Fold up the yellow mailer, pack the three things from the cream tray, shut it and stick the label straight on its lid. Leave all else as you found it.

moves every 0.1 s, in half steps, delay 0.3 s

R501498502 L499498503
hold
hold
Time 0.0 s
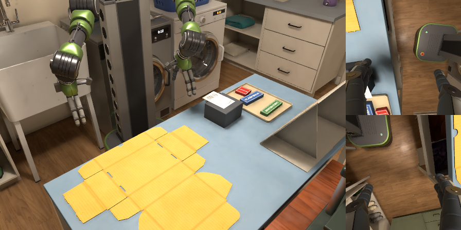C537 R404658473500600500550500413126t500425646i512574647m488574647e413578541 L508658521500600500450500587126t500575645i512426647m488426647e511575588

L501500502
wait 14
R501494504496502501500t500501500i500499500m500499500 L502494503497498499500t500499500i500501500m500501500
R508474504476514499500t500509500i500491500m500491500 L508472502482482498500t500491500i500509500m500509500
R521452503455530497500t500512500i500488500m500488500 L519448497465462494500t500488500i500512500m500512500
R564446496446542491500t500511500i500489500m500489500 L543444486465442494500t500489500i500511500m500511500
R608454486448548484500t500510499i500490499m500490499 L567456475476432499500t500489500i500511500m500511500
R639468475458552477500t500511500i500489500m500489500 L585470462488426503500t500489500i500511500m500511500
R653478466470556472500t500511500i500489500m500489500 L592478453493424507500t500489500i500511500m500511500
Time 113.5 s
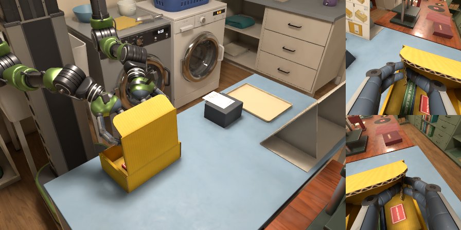C537 R459638408540561432412503452000t500491643i512507646m488506644e347616480 L491638438565561456446497416000t500510642i512494645m488495643e424617553

R501504509500496500500t500515492i500478488m500497498 L492504498i500522489
R492510517493492497500t500514493i500479489m500498499 L486512507497508495500
R482520524487488492500 L477520520492512488500t500487494i500521489m500502500
R476528528483486489500t500512494i500477488m500498500 L474528527489514483500
R476532528482486488500 L473532525486516483500
R479534526481486489500 L477536523485516481500t500488494i500523488m500501499
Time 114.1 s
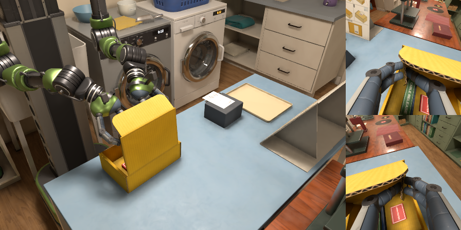C537 R458639409543558431414504450000t500492643i512508645m488507644e344617482 L490638440566558453444496417000t500509643i512493645m488494644e422617556

R481536525481486489500t500511494i500478489m500499499 L478538522485514481500i500522488
R481538522481486489500 L480538521488514482500t500489494i500522489
R483538518479486487500 L482538517488512482500
R486538514479488487500 L487538513487512480500m500500501
R489536512479490487500m500501501 L491536511487510480500
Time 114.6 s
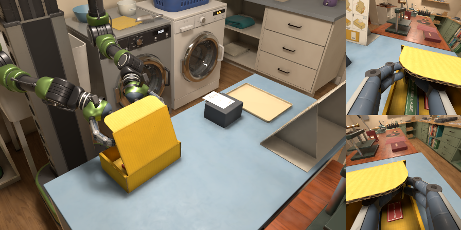C537 R452644414555542427419505442000t500491643i512508645m488507644e333617488 L485644446569541440436495423000t500509643i512493645m488494644e416616567

R489534509478490488500i500476487 L491534511487510480500t500490495i500523488m500506496
R489534509478490488500t500510495m500493496 L491532511487510480500i500525487
R489534509478492488500 L492534513486508478500
R489536509478492486500 L492534513484508479500t500488494m500503498
R488538508478494486500t500512494i500476487m500496498 L494538513484506479500
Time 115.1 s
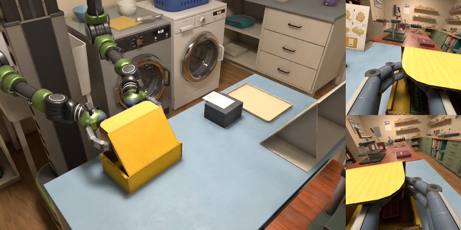C537 R449649416563525426423504436000t500491643i512508645m488507645e330617491 L484649449570525433431496427000t500510643i512493644m488496643e413616570

R487536506478496486500 L496536512484504479500m500502499
R492526503486498490500 L497524507488502486500
hold
L499504498
R501502502
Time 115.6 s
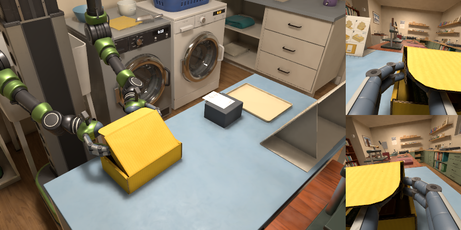C537 R446656418567505426426502433000t500490644i512506644m488504643e330617491 L483656452570506428428498430000t500511644i512495644m488496642e413616569

hold
Rt500509496i500483492m500497499 Lt500485493i500523487m500504499
R501502504498500501500t500503499i500494498m500499500 Lt500484492i500524485m500505498
Rt500499500i500501500m500501500 Li500525485
R499502506t500498500i500502500m500502500
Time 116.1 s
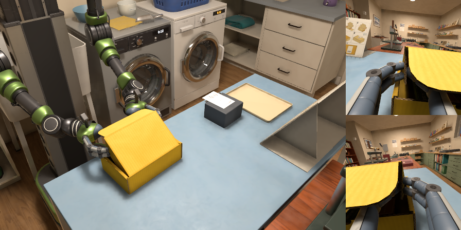C537 R445657417567503426426502433000t500490644i512505644m488505643e331617490 L483657453570504428428498430000t500511644i512495644m488496642e414616568

R497500507
R487498513
R476498521
R457498536i500497498
R438498548500498500500t500501500i500496498
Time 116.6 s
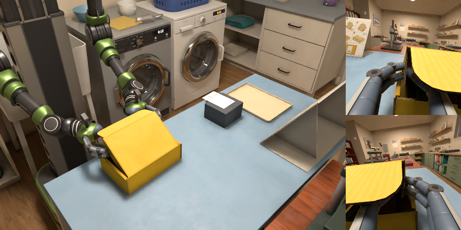C537 R445657418567503426426501433004t500488644i512510645m488507643e331617490 L483657452569504428428498430000t500511644i512497643m488496643e414616568

R416488547507494500500
R405472534516490499500t500499500i500502500m500501500
R429444523524478501500t500497501i500506502m500504502
R469422518529464507500m500506502
R511420512527456518500t500497501i500505502m500506502
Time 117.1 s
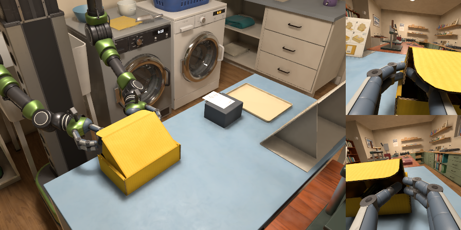C537 R430656427569507428428504431002t500488644i512507644m488507643e317614501 L483657452569504428428498431000t500511644i512497643m488495643e414616568

R533434507520452530500t500498501m500504502
R546452501513452537500i500502501
R550466496507452539500t500494501i500506501m500506501
R552474494502454539500t500486500i500514500m500514500
R552478494499454539500t500496500i500504500m500504500
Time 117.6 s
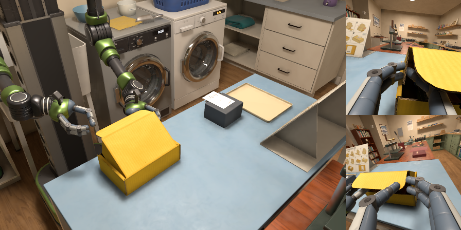C537 R430641430584526453449510414012t500485645i512514646m488514646e319613507 L483657452569504428428498431000t500511644i512497643m488495643e414616568

R553478496496454541500t500492500i500509500m500509500
R553480496493454540500t500487500i500514500m500513500
R555484497494454542500t500480500i500521500m500520500
R559492499496456541500m500516500
R570510504499464539500
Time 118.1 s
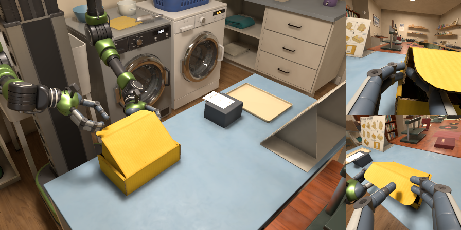C537 R442636430584552484481499402033t500474646i512524647m488524647e334617489 L482657452569504428428498431000t500511644i512497643m488495643e414616568

R573524509502472535500
R552522509503484522500
R525510505502492511500 Lt500487494i500518490m500504499
L497500502t500495498i500506497m500501499
L495500503t500501500i500499500m500499500
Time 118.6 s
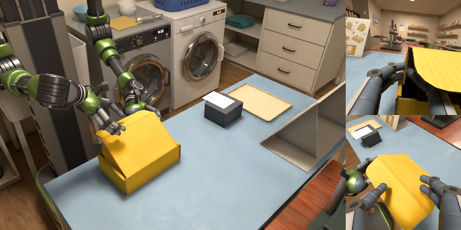C537 R457638431566575505511496401069t500456646i512543646m488542647e356613468 L483657452569504428428498431000t500511644i512497643m488495643e414616568

R497506502 L495500503t500502500i500498500m500498500
R498514501 L494498506
R499520503 L489498517
R498520501 L482498527
L468498545
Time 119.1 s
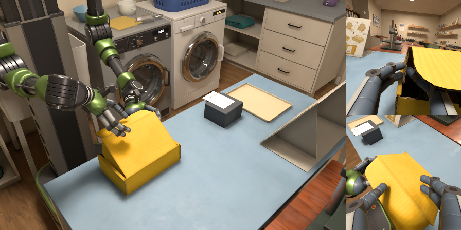C537 R458640431564576507513498401069t500456646i512543646m488542647e360612466 L482657452569504428428499431002t500513644i512495644m488493643e413616569

R498508501 L463496563
L492486582503500501500
L534474588509502506500t500500501i500494502m500496502
L570464554521504517500t500501501i500492502m500494502
L587464512533504528500t500502501i500492502m500494503
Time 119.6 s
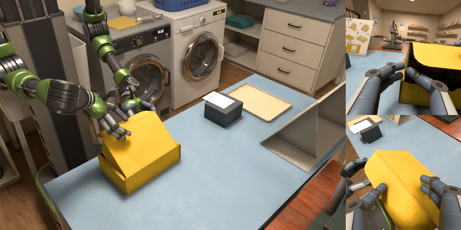C537 R458643431564576507513498401070t500456646i512543646m488543647e360612466 L477657463569505428428499431002t500514644i512495644m488493643e407614578

L588464463542504534500m500495502
L582468431549504537500i500497501
L574468412550504539500
Rt500501500 L567470402550502539500
L551476396548502540500
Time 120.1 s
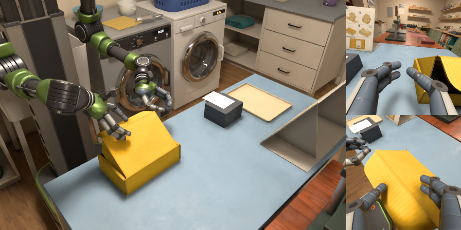C537 R458643431564576507513497401071t500455646i512543646m488543647e360612466 L492650466563530429425500434011t500515645i512487646m488487646e403614572

L529484389548502540500
L500492385548504540500i500499500
Rt500502500 L477500383548504540500t500504500i500496500m500496500
L464506385548506540500t500513500i500487500m500487500
L460508385547506538500t500504500i500496500m500496500
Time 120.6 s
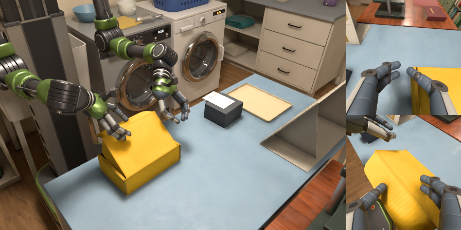C537 R458643431564576507513497401071t500455645i512543646m488543647e360612466 L504646443546571446423502436012t500515645i512486646m488486646e430616549

L455512381538504532500t500509500i500491500m500491500
L450520382529504526500t500504500i500496500m500496500
L452554414517502515500t500512500i500488500m500488500
L457590454t500518500i500482500m500482500
Rt500502500 L470594491t500524500i500476500m500476500
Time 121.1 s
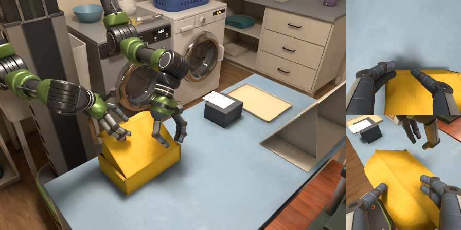C537 R458643431564576507513498401070t500455645i512543646m488543647e360612466 L496649417520594474420501440031t500525645i512476647m488477646e449603517

L481570508t500520500i500480500m500479500
L487544513
L489534512
L492522510
hold
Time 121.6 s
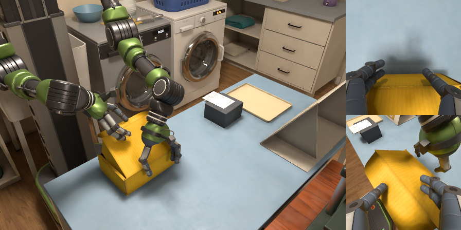C537 R458643431564576507513497401070t500456645i512543646m488543647e360612466 L489665408516597480420500440083t500551645i512451647m488451647e452594504

L498502504i500499500
hold
hold
R498510501484506498500 L500498500
R498520501470512498500
R500524500461520499500t500501500 L502498499500502500500
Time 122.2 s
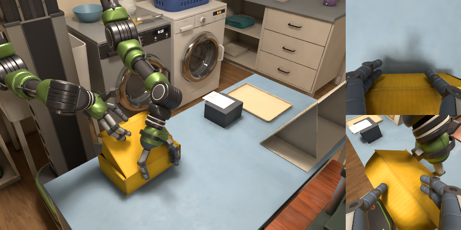C537 R458643431564576507513498401070t500456645i512543646m488543647e360612466 L488669410516597479420500440090t500554645i512447647m488447647e451595505

R502518496463528498500t500501500
R504512492468534499500
R504510492473536499500
R501514497478530500500
R498520504482520502500
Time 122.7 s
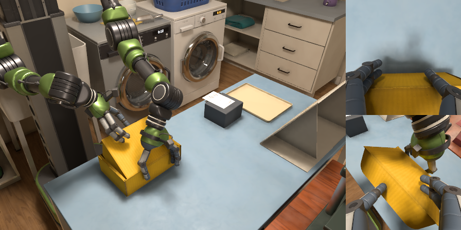C537 R458647430564575481500476403071t500455645i512543646m488543647e355614473 L488669409515597479419500441090t500554645i512447647m488447647e452594504

R493526507487512502500
R492526510489506502500t500504501
R491526508491504501500
R492524510 L498494501t500500501
R488520508504494499500t500504500 L504470495
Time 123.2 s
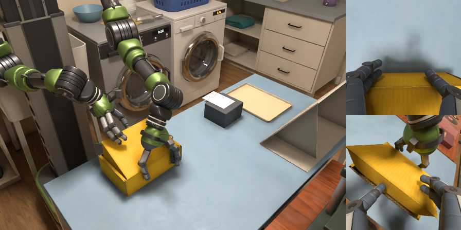C537 R458651430558571460484462409072t500455645i512543646m488543647e348616480 L488669409515597479420500441090t500554645i512447647m488447647e452594504

R484514506518486498500 L511438491t500495500i500504500m500504500
R481508503527480497500 L508396494t500489500i500511500m500512500
R479508502529480497500t500499500m500498500 L506378513501502497500i500512500m500512500
R482514502522488497500t500498500 L515400559501508487500t500489500i500512500m500512500
R486522504513500498500 L533440608502516474500t500489500i500512500m500512500
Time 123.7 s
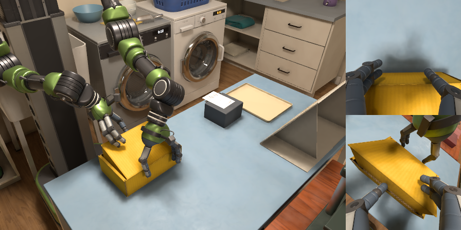C537 R455655431561572468489467406068t500458646i512543646m488544647e347616480 L490660408515597479419500441082t500550646i512451647m488451647e452594504

R490528507507508500500m500497500 L545472640503528457500t500488500i500512500m500512500
R493528507504510499500 L549484650506538443500t500488500i500512500m500512500
R496526505503508501500 L549488653506544436500t500488500i500512500m500512500
R497522502503508501500 L549490650506544433500t500494498i500505499m500504499
R497514499 L549492650508544432500t500484495i500512497m500512497
